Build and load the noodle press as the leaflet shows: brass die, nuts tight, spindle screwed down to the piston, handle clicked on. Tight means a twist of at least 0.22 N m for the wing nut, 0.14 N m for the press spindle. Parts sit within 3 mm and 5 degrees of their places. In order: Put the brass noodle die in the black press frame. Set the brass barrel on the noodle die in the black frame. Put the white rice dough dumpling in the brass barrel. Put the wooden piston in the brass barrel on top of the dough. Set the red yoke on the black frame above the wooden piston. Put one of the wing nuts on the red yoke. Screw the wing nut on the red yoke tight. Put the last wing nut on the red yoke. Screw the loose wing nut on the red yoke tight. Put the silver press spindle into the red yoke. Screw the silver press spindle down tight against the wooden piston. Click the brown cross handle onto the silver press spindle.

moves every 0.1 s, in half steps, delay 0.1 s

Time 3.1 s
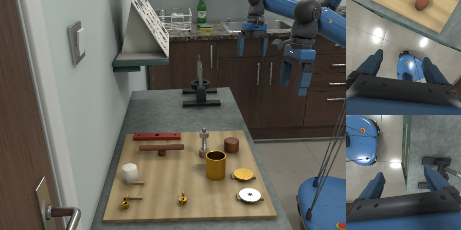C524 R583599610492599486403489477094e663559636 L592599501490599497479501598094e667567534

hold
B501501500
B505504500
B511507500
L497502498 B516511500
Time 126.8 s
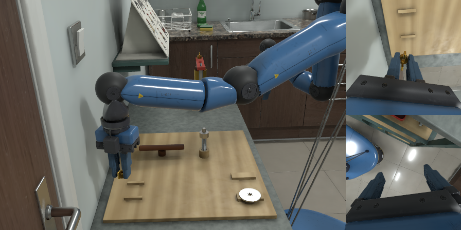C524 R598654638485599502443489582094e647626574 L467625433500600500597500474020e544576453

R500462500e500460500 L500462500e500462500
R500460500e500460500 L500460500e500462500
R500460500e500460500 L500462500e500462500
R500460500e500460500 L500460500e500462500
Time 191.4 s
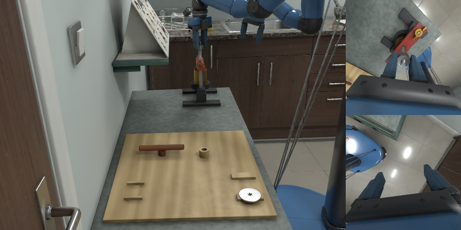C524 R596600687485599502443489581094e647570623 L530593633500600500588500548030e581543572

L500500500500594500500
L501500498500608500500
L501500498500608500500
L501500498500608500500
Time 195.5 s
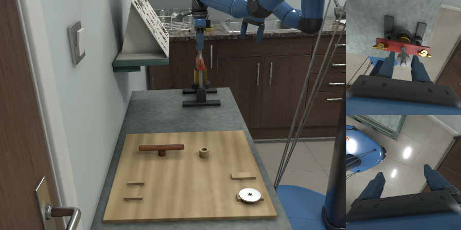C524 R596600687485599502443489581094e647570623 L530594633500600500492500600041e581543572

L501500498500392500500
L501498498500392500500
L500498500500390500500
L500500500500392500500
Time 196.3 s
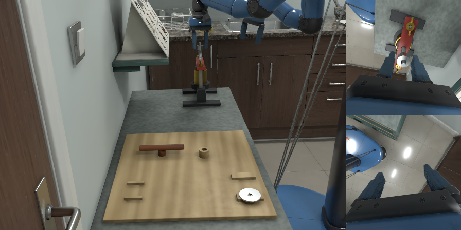C524 R596600687485599502443489581094e647570623 L530595633500600500401500483041e582543572

L500500500500392500500
L500500500500392500500
L500500500500392500500
L501500498500390500500
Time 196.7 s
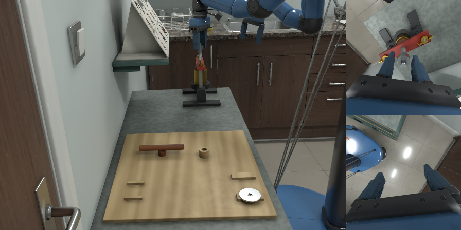C524 R596600687485599502443489581094e647570623 L530594633500600500446500416041e581543572

L501500498500390500500
L500498500500392500500
L500498500500392500500
L500500500502392501500
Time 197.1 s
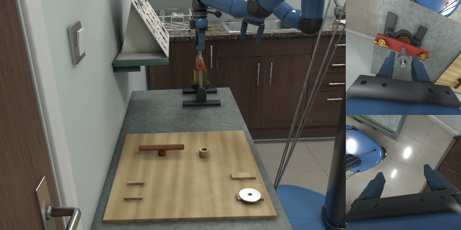C524 R596600687485599502443489581094e647570623 L530594633500600499525500403041e581543572

L500500500502392501500
L501500498500392500500
L500500500500390500500
L500500500500390500500
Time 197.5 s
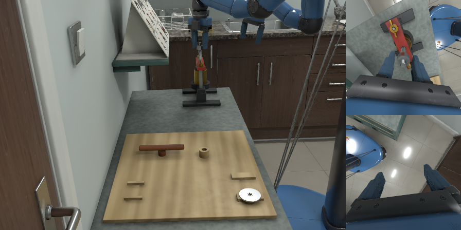C524 R596600687485599502443489581094e647570623 L530594633500600500588500453041e581543572

L500498500500390500500
L500498500500398500480
L500500500500428500500
L501500498500462500500
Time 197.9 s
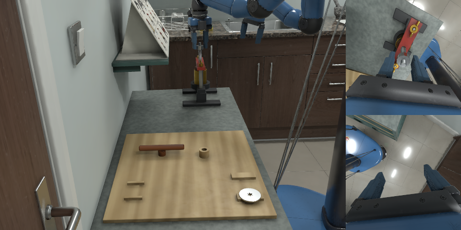C524 R596600687485599502443489581094e647570623 L530594633500600500595500532041e581543572

L501500498502486501500
hold
L500500500500500500500
hold
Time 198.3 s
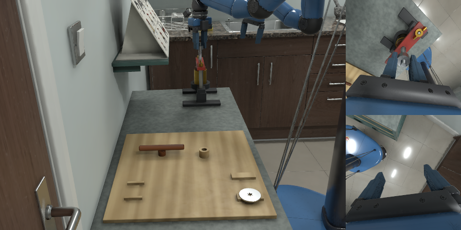C524 R596600687485599502443489581094e647570623 L530594633500600500588500548030e582543572

hold
hold
L500500500500546500500
L501500498500592500500
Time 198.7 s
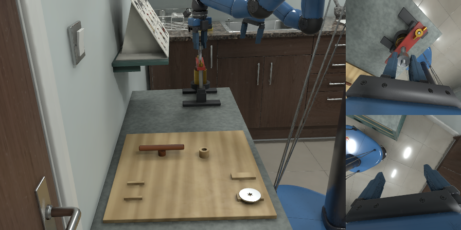C524 R596600687485599502443489581094e647570623 L530594633500600500590500544030e581543572

L501500498500608500500
L500500500500610500500
L500500500500608500500
L500500500500608500500
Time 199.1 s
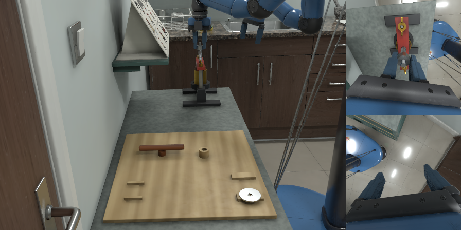C524 R596600687485599502443489581094e647570623 L530595633500600500593500464030e581543572

L500500500500608500500
L500500500500610500500
L500500500500610500500
L500500500500610500500
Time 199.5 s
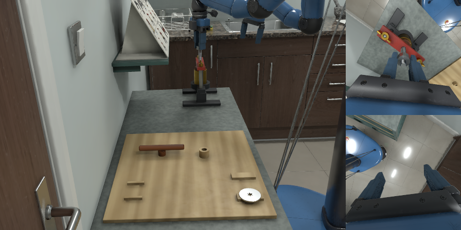C524 R596600687485599502443489581094e647570623 L530595633500600500537500407030e581543572

L500500500500610500500
L500500500500608500500
L500500500500608500500
L500500500500610500500
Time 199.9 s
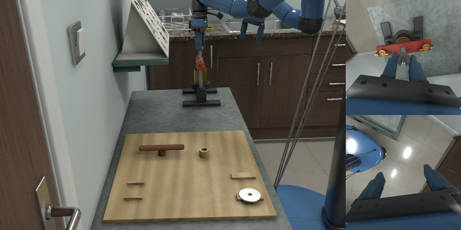C524 R596600687485599502443489581094e647570623 L530595633500600500457500410030e581543572

L500500500500608500500
L500500500500608500500
L500500500500610500500
L500500500500610500500
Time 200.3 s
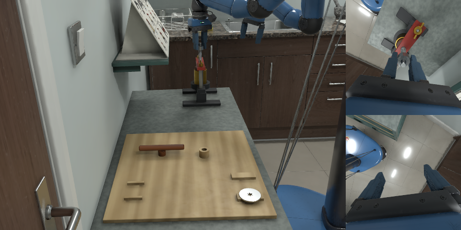C524 R596600687485599502443489581094e647570623 L530595633500600500404500471030e581543572

L500500500500610500500
L500500500500608500500
L500500500500608500500
L500500500500610500500
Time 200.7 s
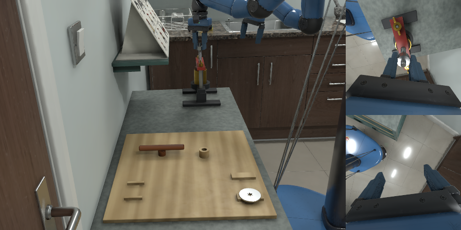C524 R596600687485599502443489581094e647570623 L530595633500600500414500551030e581543572

L500500500500610500500
L500500500500610500500
L500500500500608500500
L500500500500608500500
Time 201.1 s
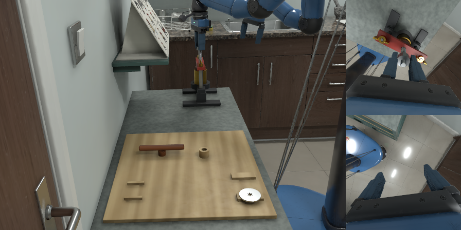C524 R596600687485599502443489581094e647570623 L530595633500600500480500598030e581543572

L500500500500610500500
L500500500500604500514
L500500500500572500511
L500500500500538500500
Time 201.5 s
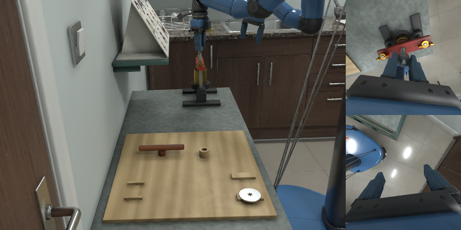C524 R596600687485599502443489581094e647570623 L530595633500600500554500584030e581543572

hold
hold
L501498498500500500500
hold
hold
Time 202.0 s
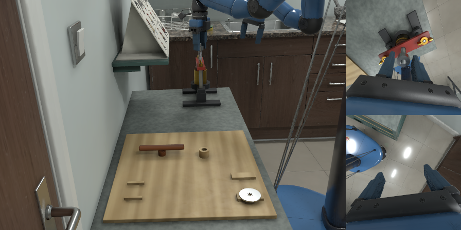C524 R596600687485599502443489581094e647570623 L530595633500600500562500578041e582543572

L500500500
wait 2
L500500500500454500500
L500500500500408500500
L500498500500392500500
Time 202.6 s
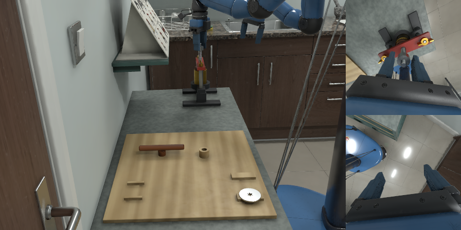C524 R596600687485599502443489581094e647570623 L530595633500600500551500586041e582543572

L500498500500392500500
L500500500500392500500
L501500498500392500500
L503500499500390500500
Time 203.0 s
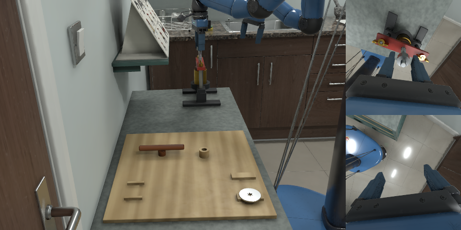C524 R596600687485599502443489581094e647570623 L530595633500600500472500596041e581543572

L502500501500390500500
L500498500500392500500
L500498500500392500500
L500500500500390500500
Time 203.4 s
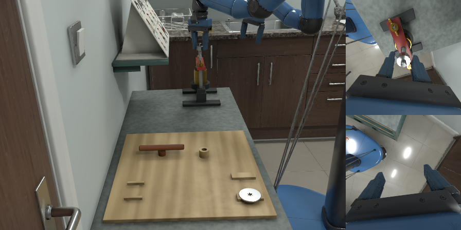C524 R596600687485599502443489581094e647570623 L530595633500600500410500544041e582543572

L500500500500390500500
L500500500500392500500
L500500500500392500500
L500498500500392500500
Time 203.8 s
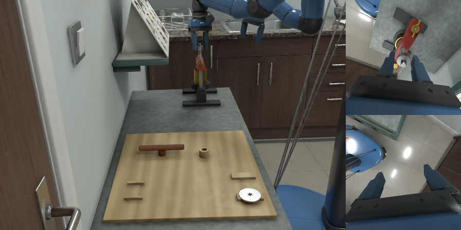C524 R596600687485599502443489581094e647570623 L530595633500600500407500463041e581543572

L501498498500390500500
L501500498500390500500
L500500500500392500500
L500500500500392500500
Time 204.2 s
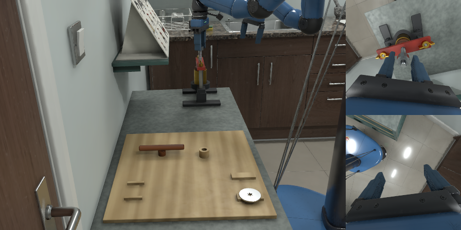C524 R596600687485599502443489581094e647570623 L530595633500600500464500407041e581543572

L500500500502392501500
L500500500502390501500
L500498500500390500500
L500498500500392500500
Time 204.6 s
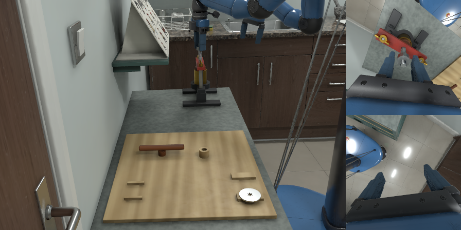C524 R596600687485599502443489581094e647570623 L530595633500600500545500411041e582543572

L500500500500392500500
L501500498500390500500
L501498498500390500500
L500500500500392500500
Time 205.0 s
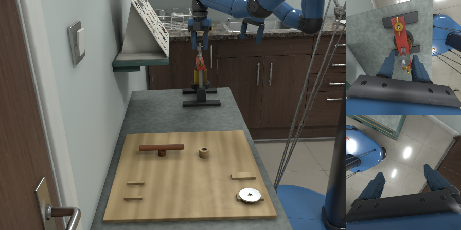C524 R596600687485599502443489581094e647570623 L530595633500600500596500473041e581543572

L500500500500398500480
L500500500502428501500
L500500500500462500500
L500498500500486500500
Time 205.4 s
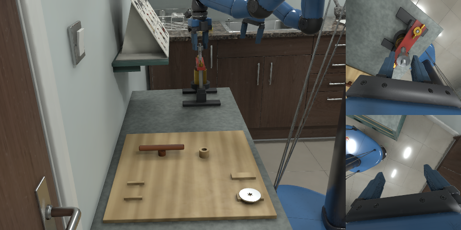C524 R596600687485599502443489581094e647570623 L530595633500600500591500542040e581543572

L500498500
hold
hold
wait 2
L500498500500544500500
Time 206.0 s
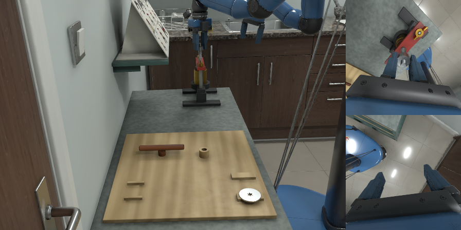C524 R596600687485599502443489581094e647570623 L530596633500600500588500548030e581543572

L500498500500590500500
L500498500500606500500
L500498500500606500500
L500498500500606500500
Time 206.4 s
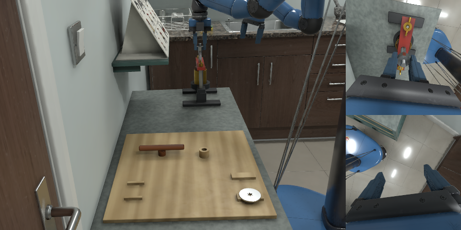C524 R596600687485599502443489581094e647570623 L530596633500600500599500486030e581543572

L500498500500606500500
L500498500500606500500
L502498501500608500500
L502498501500606500500
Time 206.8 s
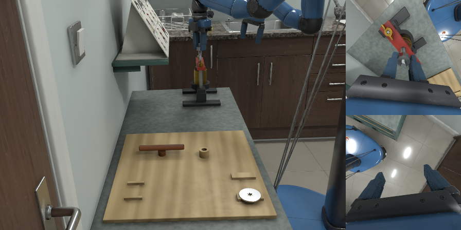C524 R596600687485599502443489581094e647570623 L530596633500600500559500419030e581543572

L500498500500606500500
L501498498500606500500
L501498498500606500500
L501498498500606500500
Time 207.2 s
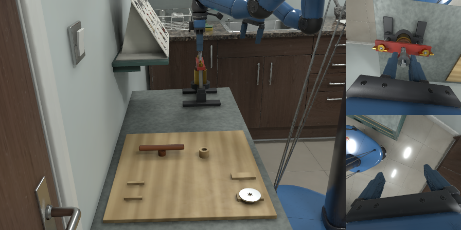C524 R596600687485599502443489581094e647570623 L530596633500600500482500402030e581543572

L501498498500608500500
L501498498500608500500
L501498498500606500500
L501498498500606500500
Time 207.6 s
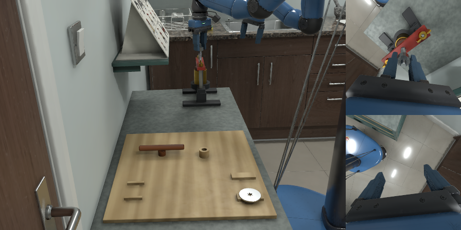C524 R596600687485599502443489581094e647570623 L530596633500600500416500446030e582543572

L501498498500606500500
L501498498500606500500
L501498498500606500500
L501498498500606500500
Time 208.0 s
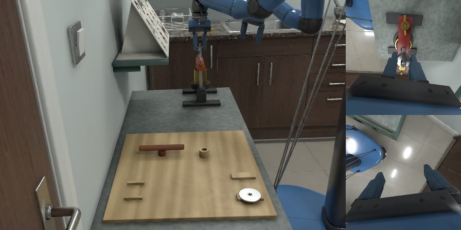C524 R596600687485599502443489581094e647570623 L530596633500600500403500523030e582543572

L501498498500606500500
L501498498500606500500
L501498498500606500500
L500498500500608500500
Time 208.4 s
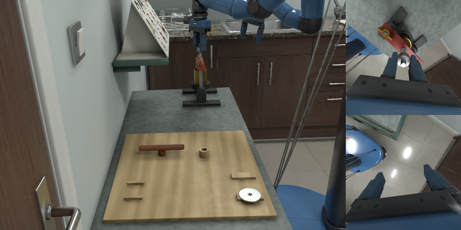C524 R596600687485599502443489581094e647570623 L530596633500600500449500586030e582543572

L500498500500600500500
L501498498500562500500
L501498498500524500500
hold
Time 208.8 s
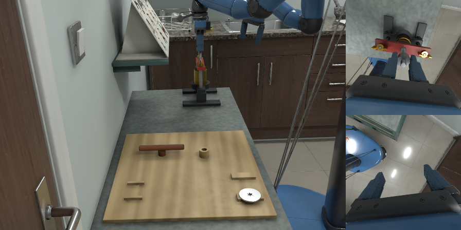C524 R596600687485599502443489581094e647570623 L530596633500600500504500600030e581543572

hold
hold
hold
L501498498500502500515
L501498498500502500510
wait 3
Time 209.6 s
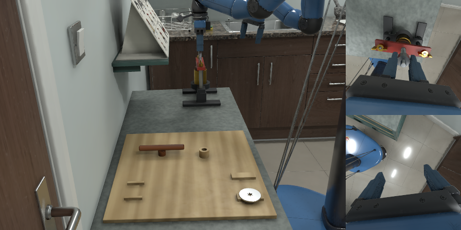C524 R596600687485599502443489581094e647570623 L530596633500600500505500600031e581543572

L500500500500500500500
L500488500
L502464501
L500454500500498500500
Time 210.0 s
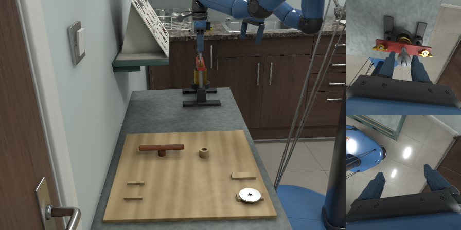C524 R596600687485599502443489581094e647570623 L530595633500600500505500600039e581543572

L500462500502494501500
L496474495503486502500
L491484489505474503500
L482488477505468503500
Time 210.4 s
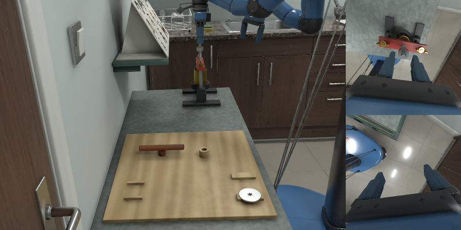C524 R596600687485599502443489581094e647570623 L530587633499600501500499600039e581543572

L475488463505464503500
L468492451505462506500
L466496440504464505500
L464500429504464505500
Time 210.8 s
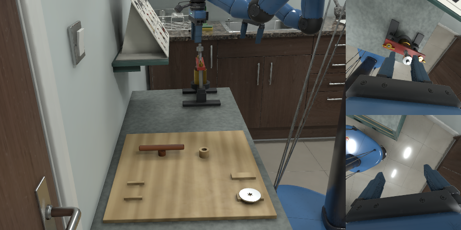C524 R596600687485599502443489581094e647570623 L525585625494600505473494596039e581547566

L461504422503462507500
L465512417503462507508
L471518412503464507500
L477526406503464507500
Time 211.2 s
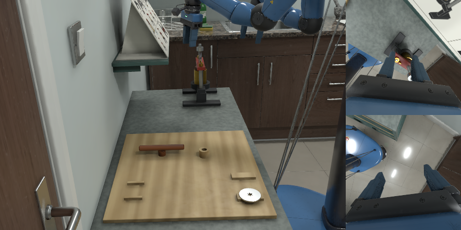C524 R596600687485599502443489581094e647570623 L516586609489599505448489585039e582552557

L483534405503464507500
L488542404504464508500
L494546403506464509500
L497550403506464509500
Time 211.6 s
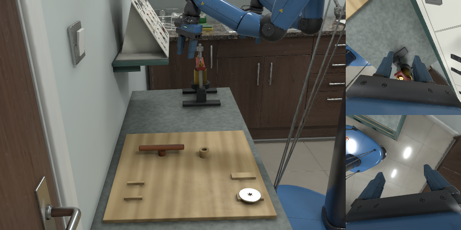C524 R596600687485599502443489581094e647570623 L512593588482598504427484567047e587560545

L498552404506466509500
L497552406506466509500
L497554406507464507500
L493552405509464508500
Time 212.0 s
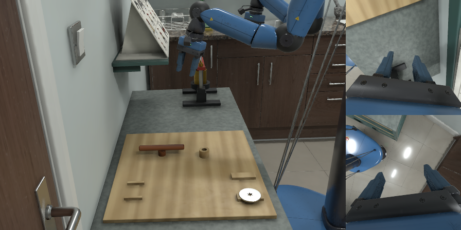C524 R596600687485599502443489581094e647570623 L511604567475597504414476544047e598566533

L487550406509466508500
L482544407509466508500
L478540409509464508500
L471536412509464508500
